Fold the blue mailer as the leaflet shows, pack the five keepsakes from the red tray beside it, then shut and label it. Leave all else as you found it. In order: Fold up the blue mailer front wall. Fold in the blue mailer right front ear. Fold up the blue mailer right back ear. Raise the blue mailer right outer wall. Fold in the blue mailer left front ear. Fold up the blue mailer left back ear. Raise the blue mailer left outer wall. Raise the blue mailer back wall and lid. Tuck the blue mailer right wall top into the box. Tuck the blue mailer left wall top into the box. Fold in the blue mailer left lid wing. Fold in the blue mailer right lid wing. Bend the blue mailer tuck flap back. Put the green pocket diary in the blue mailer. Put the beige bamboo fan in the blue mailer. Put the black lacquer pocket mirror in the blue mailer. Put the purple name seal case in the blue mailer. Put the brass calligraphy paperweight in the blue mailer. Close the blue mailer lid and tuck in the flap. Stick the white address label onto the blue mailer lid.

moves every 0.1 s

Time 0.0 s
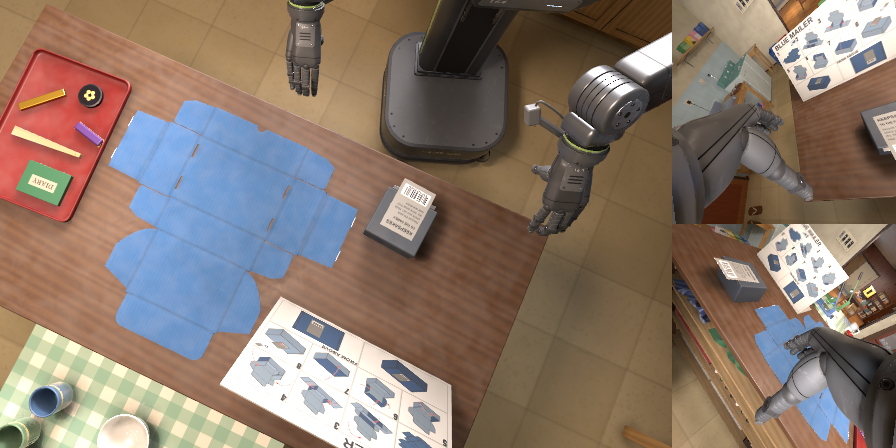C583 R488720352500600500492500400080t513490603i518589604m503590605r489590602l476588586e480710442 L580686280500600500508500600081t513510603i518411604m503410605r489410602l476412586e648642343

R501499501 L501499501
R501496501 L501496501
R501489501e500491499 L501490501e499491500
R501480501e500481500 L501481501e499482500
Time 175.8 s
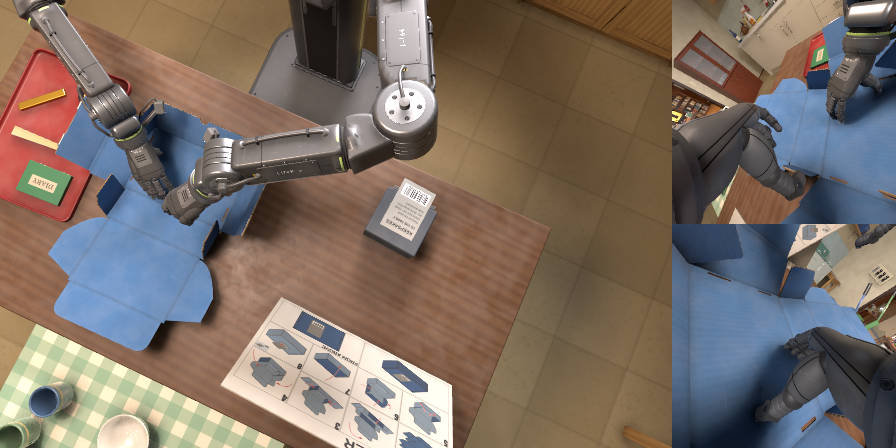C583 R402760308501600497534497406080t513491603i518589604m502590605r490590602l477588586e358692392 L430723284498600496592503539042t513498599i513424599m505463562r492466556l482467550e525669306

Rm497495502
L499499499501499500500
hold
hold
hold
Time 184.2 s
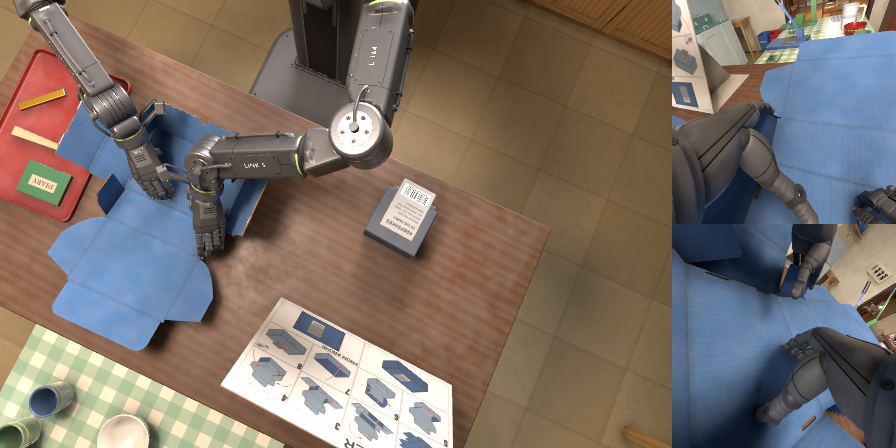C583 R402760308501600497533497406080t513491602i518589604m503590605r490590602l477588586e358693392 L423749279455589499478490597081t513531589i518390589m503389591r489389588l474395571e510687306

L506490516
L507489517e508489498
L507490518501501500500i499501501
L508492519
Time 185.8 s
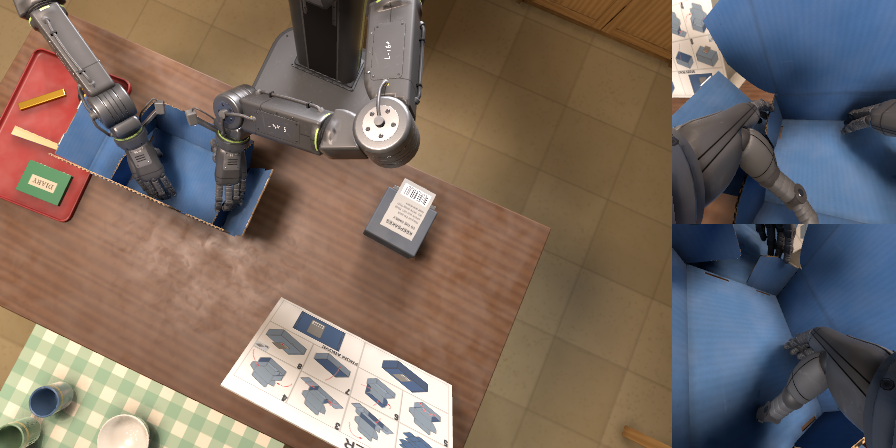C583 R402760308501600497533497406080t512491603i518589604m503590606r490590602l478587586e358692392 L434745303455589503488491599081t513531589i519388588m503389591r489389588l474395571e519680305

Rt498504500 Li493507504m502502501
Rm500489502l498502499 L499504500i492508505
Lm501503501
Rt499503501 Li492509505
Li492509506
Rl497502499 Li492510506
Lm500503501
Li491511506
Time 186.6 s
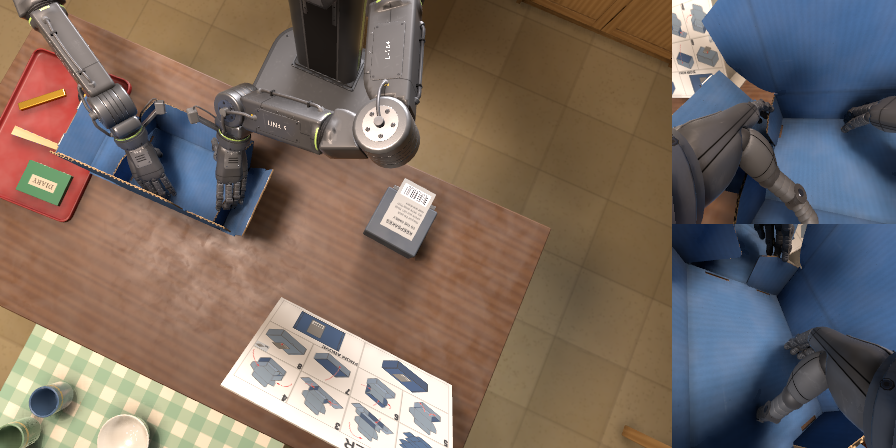C583 R402760308500600497533497406080t512491603i518589604m503590605r490590602l478587586e358692391 L435745304455589502489492599081t513531589i518388588m503390591r489389588l474395571e519680305

Li491511507m500503502
Rl496503499
Rt500503500m500488502 Li491512507m501502502
hold
Lm501502501
Rt500503501l495503498 Li492513507
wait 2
Rl495504497
Rt501503501 Li492513506m502501500
hold
Rl494505497
Li493513507
Rm501488503
Rl494505496 Li493513507
Rt502502500
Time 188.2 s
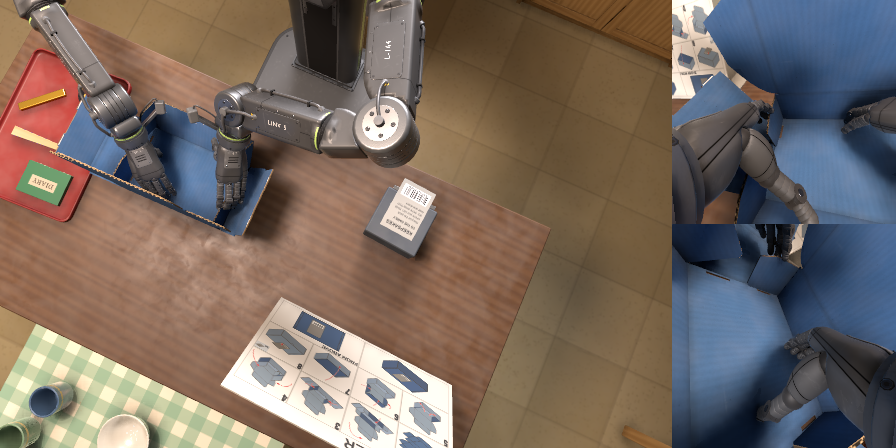C583 R402760308500600498533498406080t512492603i518589604m503590605r490590602l477587586e358692391 L435745304455589502488492599081t513531589i517390589m504390591r489389588l474395571e519680305

Rm501487503 Lm501501500
Rl494506496
hold
hold
Li493514508m501500501
Rt502501500
Rt503501500m502486502
hold
Rm502485503l493506496
hold
Li494514507
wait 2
Lm500501500
Rm501484503
hold
Rt504501500
Rl492506496 Li494514508m501500500
Rt504502501
hold
Rt504502501
Rm502484502 Li494515507
Rm502483502l492506496
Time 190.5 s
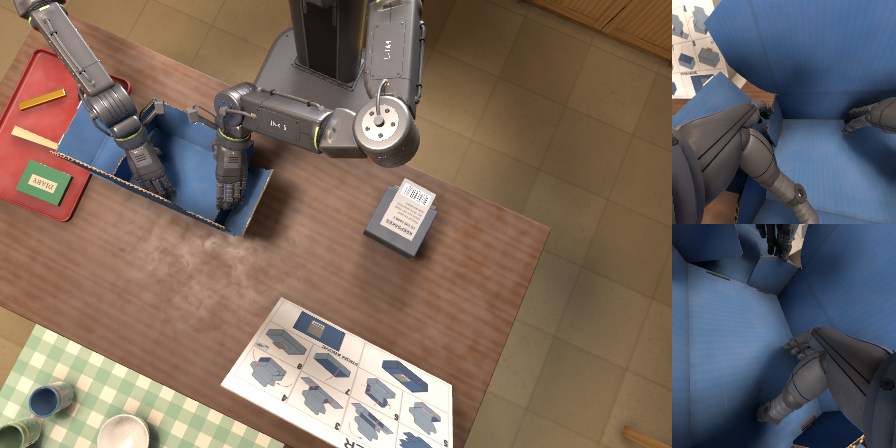C583 R402760308500600497533497406080t513492602i518589604m503590605r490590602l477588586e358692391 L435745304455589502488492599081t513531589i517390590m504389591r489389588l474395571e519680305

hold
Rl492505496
Li495514507
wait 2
Rl492507496
Rl492506496
Rt505501500l492504498 Li495514508
Rl492503498
Rm502482502 Lm500500499
Rl492501499
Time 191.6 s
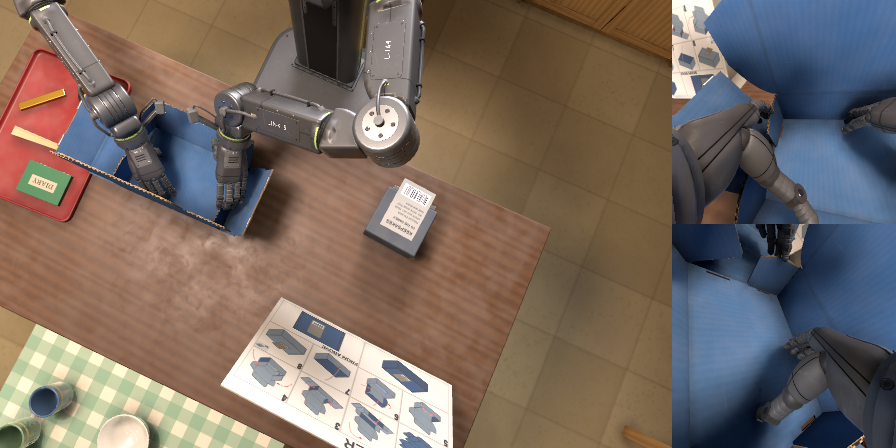C583 R402760308500600497533497406080t513491602i518589604m503590605r490590602l477587585e358692391 L435745304455589502488492599081t513531589i518390590m504389590r489389588l474395571e519680305

Rl493500500
Lm500500501
Rl494502499
Rt504502501l494499501
Rl494501500
Rm501483502l494497502 L499507500505500500500
R499512503l494498501 L498508500507500500500
R499506503l495497501 L498510499508499500500
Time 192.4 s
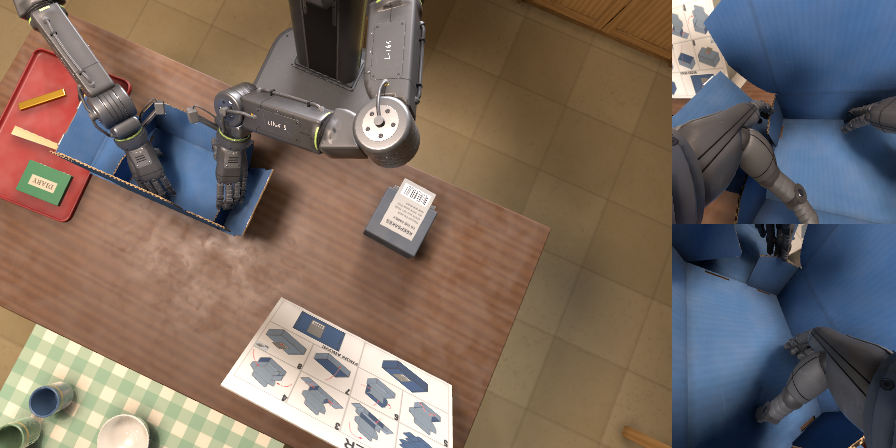C583 R401760308500600497533497406080t513491602i518589604m504589605r490590602l473582588e358692391 L435745304455589502488492599081t513531589i518390590m504389591r489389588l474395571e519680305

R499497503l496496501 L498512499509499501500
R499476503503500500500t503502500l498496502 L498513499
R499455503503498500500t498499501l505504499
R502440509502496500500t496497500m499506499l505506498
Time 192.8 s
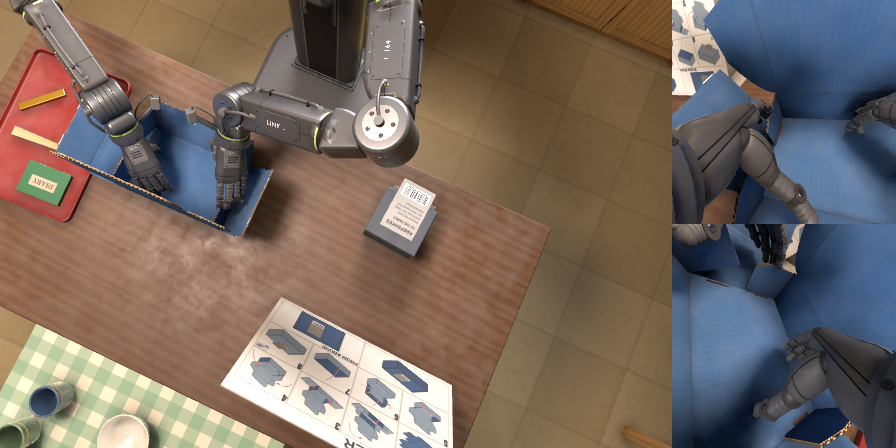C583 R401753309500600499533499406076t516492603i518589604m505574607r490590602l471579589e357689393 L434745304455589503487490599081t513531589i518389589m503389591r489389588l474395571e519680305

R506441518501496500500m499514498l503507497 L499512498508501500500i494516509m500501500
R513458535501497500500m499514498l503505498e489479528
R519478549m499509499e489488533 Li494517509
R522497558l502502499e490496535 Li494517509
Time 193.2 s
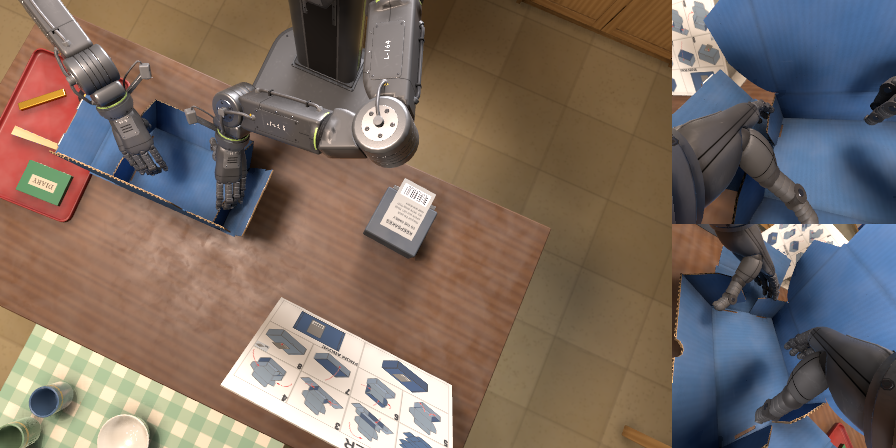C583 R404738317500600499537499407080t513490603i518589604m504587605r490590602l476587586e354682401 L434745304455589503487490599081t513531589i518389589m503389590r489389588l474395571e519680305

R523507558
R517520543 Li494518509
R510531523 Lm500501501
R503530503 Li494518510
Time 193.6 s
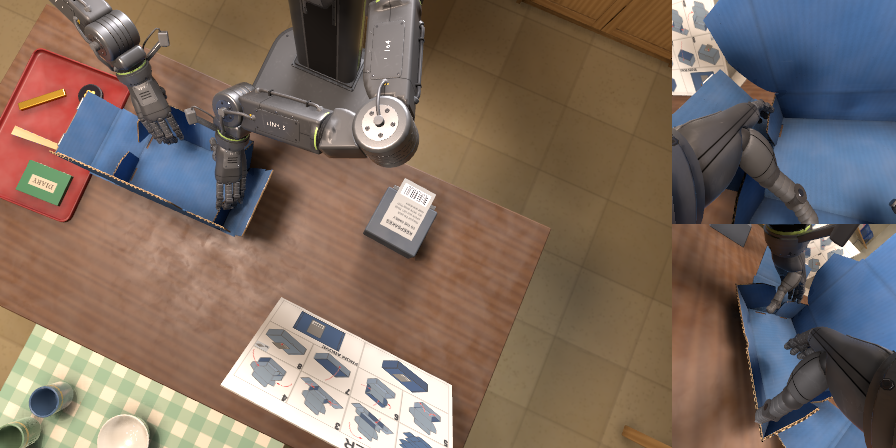C583 R411742335500600499537500407080t513490603i518589604m503590605r490590602l477588586e351684410 L434745304455589503487490599081t513531589i518389588m503389590r489389588l474395571e519680305

R499522490
R497509482 Li493518510
R496500477 Li493519510
R496495476
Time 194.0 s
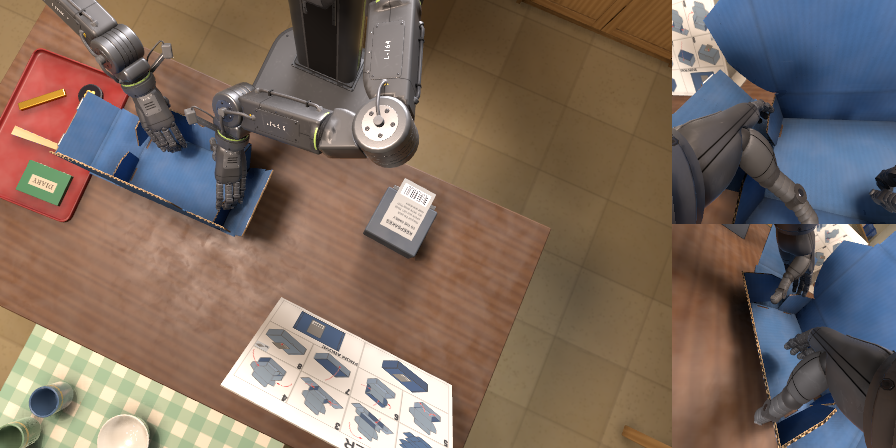C583 R410747331500600500537500407080t513489603i518589604m503590605r490590602l477588586e352687406 L434745304455589503487490599081t513531589i518389589m503389591r489389588l474395571e519680305

R496494476
R497496477
R499497479 Li493520510
R500499485 L499514499503501500500i493520511e498505500
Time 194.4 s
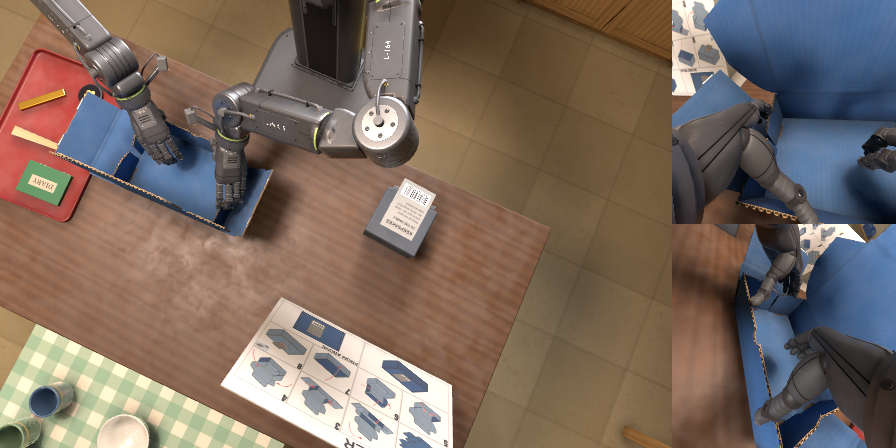C583 R409745324500600500537500407080t513489603i518589604m503590605r490590602l477588586e353686401 L434745304455589503487490599081t513531589i518389589m503389591r489389588l474395571e519680305

Rt499502500 L499516500498501499500m501501500e493504500
L500518500494501498500i493520511
Rt499502500 L500518501493501498500
Rt500500501 L500516501495501499500t499500501i494520510
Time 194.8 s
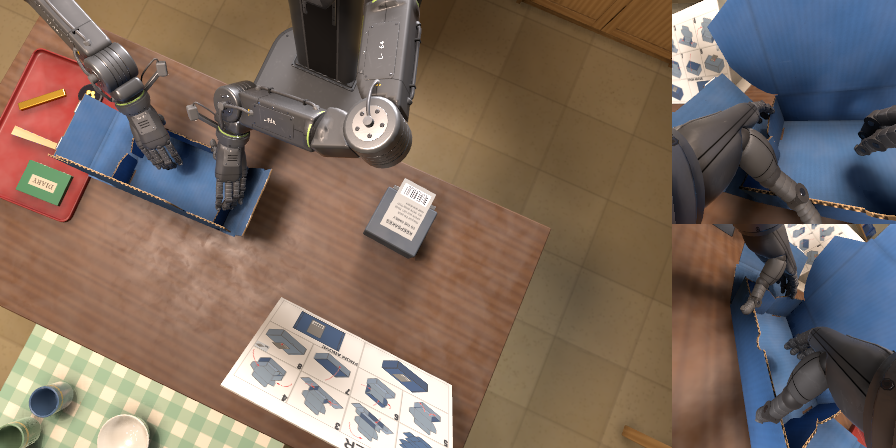C583 R409745322500600500537500407080t512491603i518589604m503590605r490590602l477588586e354685400 L434747303456590493487502599081t517532588i517390590m504390591r489389588l474395571e516680305

R500499500t500507502i500495501m500498500r500498500l500498501 Lt497499501m500499500
R500489504t500511502i500491501m500492500r500493500l500494503 Lt494499502
R498475508500499500500t500509501i500491501m500488500r500489500l500492504 L498514500t491498502
R488461509498496499500t500505500i500493500m500495500 Lt489498502i494517507
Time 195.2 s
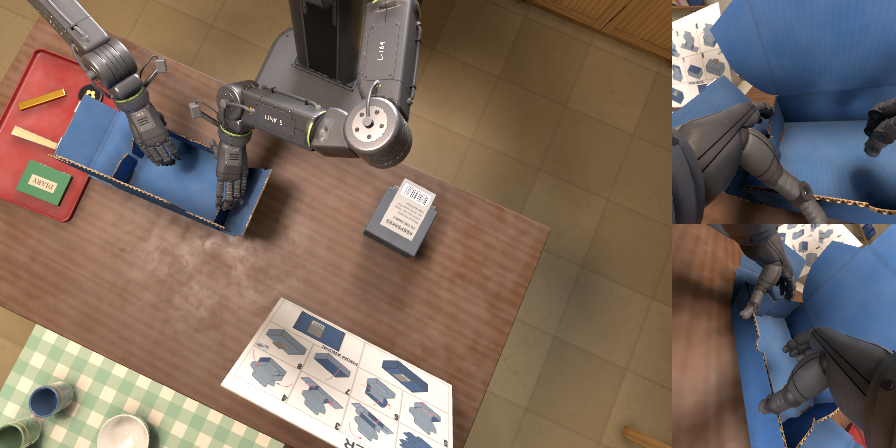C583 R409742323500600500537500407069t513499605i518581605m503582605r490583603l477583588e353684401 L435747303456589492488504599081t520532588i517392592m504389591r489389588l474395571e516681305

R476453507495493497500m500495500r500496500l500496502e492482533 Lt488498502
R462451505492490496500t500508501i500495501r500498500e492484541 Lt487498501i495516507
R453454504490488495500t500501500i500500501e493491544 Lt486498501i495516507
R445464501489489494500t500499500i500501500 Lt485498501
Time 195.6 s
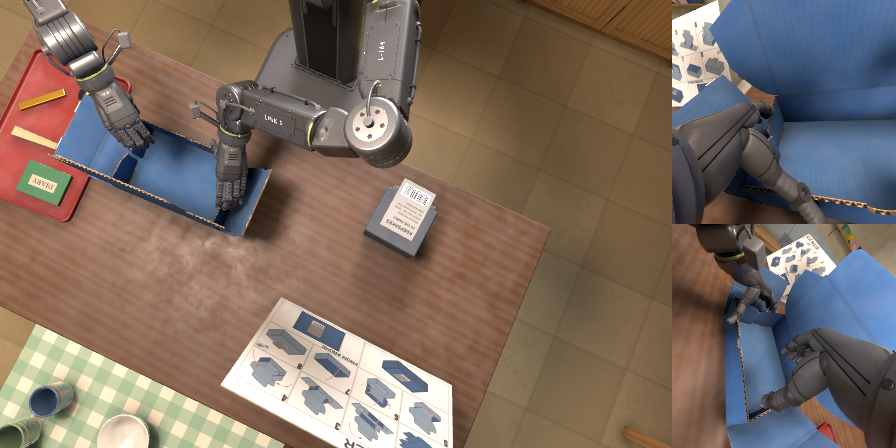C583 R399726325504600493546492412059t513505605i518576606m503578605r490578602l477579590e351679414 L434747303456589492488503599081t518532588i517391591m504389591r489389588l474395571e516681305

R438475499487492492500 Li495516507
R434488501486494491500 Lt485498501i496515507
R432498507486496491500 Lt485497500
R433505515486496491500 Lt485497500
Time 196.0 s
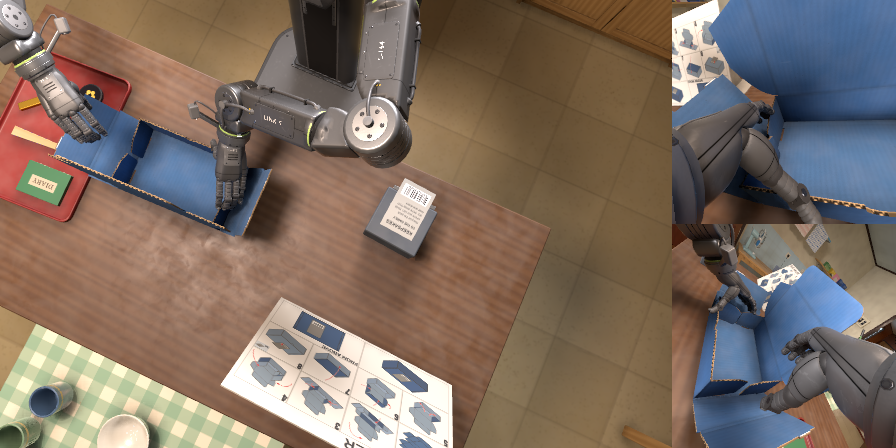C583 R378719326515596478552473419063t512501605i518578605m503577605r490578602l477579590e350683426 L434746303456589493488502599081t515532589i517391590m503389591r489389588l474395571e516681305

R435510521485496491500 Lt484497500i496514507
R440518523484496490500
R447529522484495490500 Lt484497500
R463543515486496490500 Lt484497500i497514507m500501500
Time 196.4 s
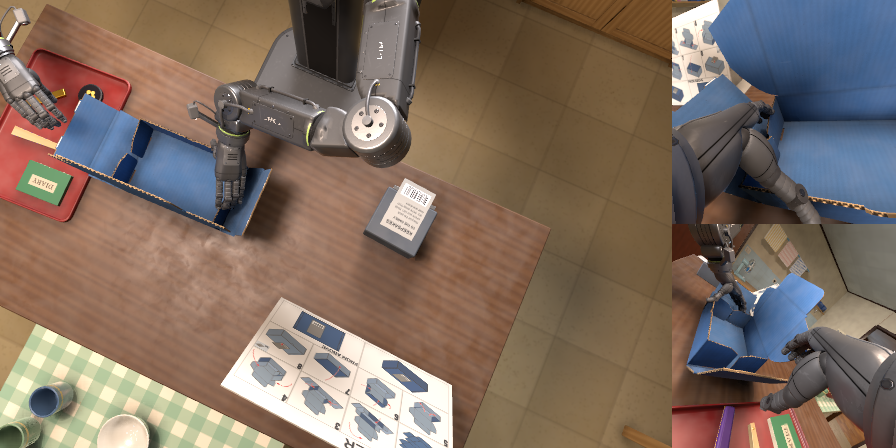C583 R357724333528588463552453428063t512501605i518578605m503577605r490578603l477579590e351688434 L434746304456590493488502599081t515531589i517391590m503389591r489389588l474395571e516681305

R481553508488497492500e502531493 L500515500499500499500t483497500i497513507
R494545502492498494500e503530493
R499527500
hold
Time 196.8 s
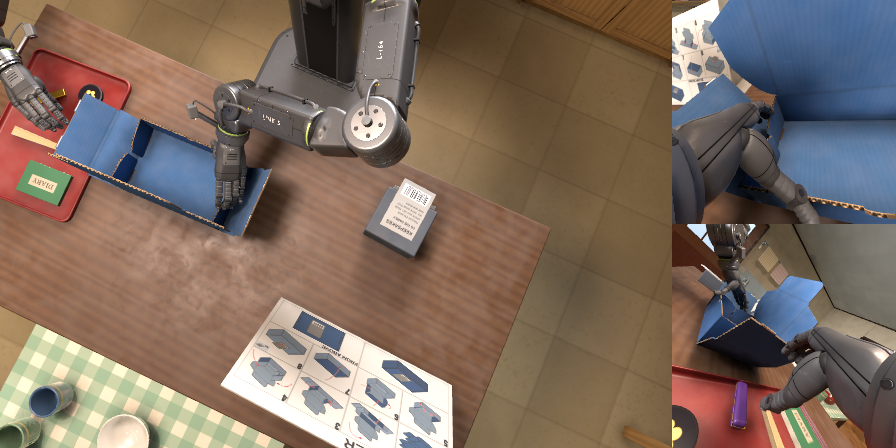C583 R352739335536581454549441436064t512501605i518578605m503577605r490578603l477579590e351697432 L434746304456590493487501599081t514531589i517391590m503389590r489389588l474395571e516681305

Li497512507
R501501499 L500515499
Li497512507
R504500497500499500500
R513498491499494499500 Lt483497500
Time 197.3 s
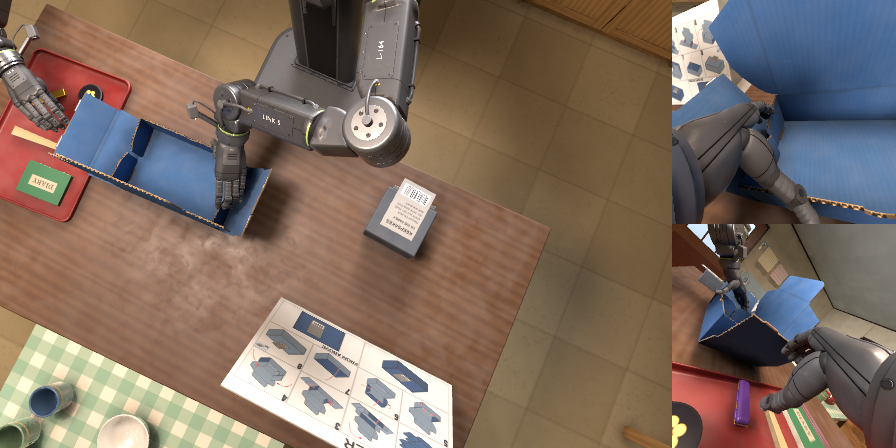C583 R352739335536581454549441436064t512501605i518578605m503577605r490578603l477579590e351697432 L434746304456590493487501599081t514531589i517391590m503389590r489389588l474395571e516681305

R521496486498490499500e501512485 Li497512507
R527495482498487499500e503516482 Lt483496500
R530496482498487499500e503518479 Lt483496500m500500501
R532496482499487499500e504518478 Li497511506
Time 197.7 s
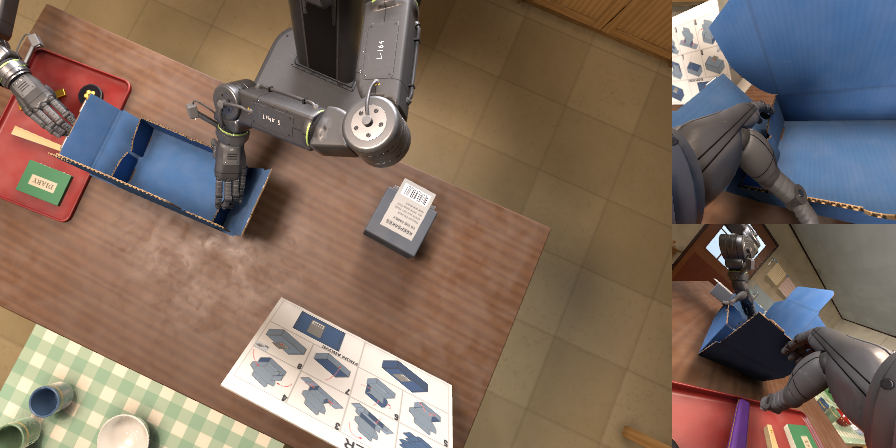C583 R361738330543579457557439444063t512501605i518578605m503577605r490578603l477579590e352702426 L434746304456590493487501599081t513531588i517391590m503389591r489389588l474395571e516681305

R533496482500486499500e506519477
R533497482500486500500e507519475 Lt484496501
R532499483500486500500e507515473 Lt485496501i498511506
R532503483500487499500e507512473
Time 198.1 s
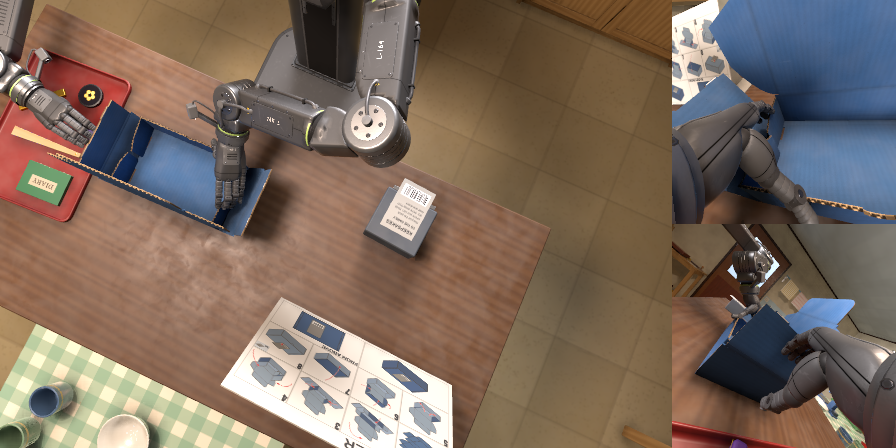C583 R372736325550579464565439455063t512501605i517577605m503577605r490578603l477579590e354708418 L434746304456590493487501599081t513531588i517391590m503389591r489389588l474395571e516681305

R532506484499487498500e507510472 Lt486497501
R531509484499488498500 Li497510506
R528511485499489498500 Lt487497500m500500499
R525512487500491500500 Lt487497500i496509505
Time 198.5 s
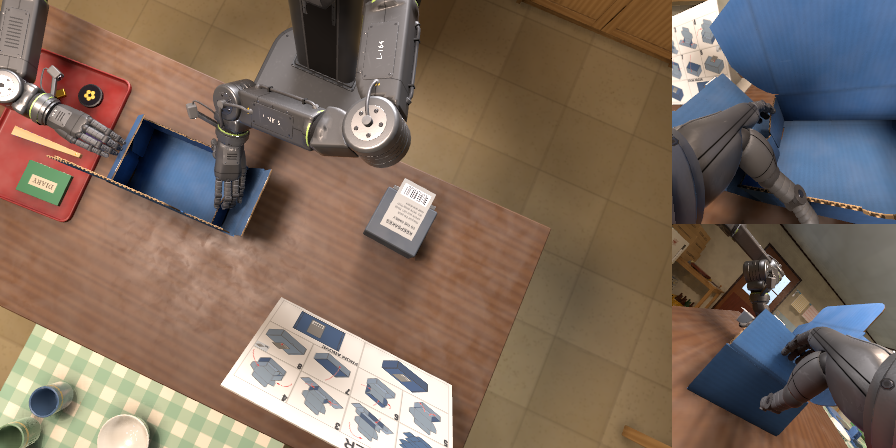C583 R382739320557577471569436465063t512501605i517576605m503577605r490578603l477579590e357711409 L434746304456590494487501599081t513531589i519391591m503389591r489389588l474395571e516681305

R522511490500493503500
R519509492501496510500 Lt488497501i495509505
R516508494501498516500m501502500 Lt489497501
R511506497500500520500
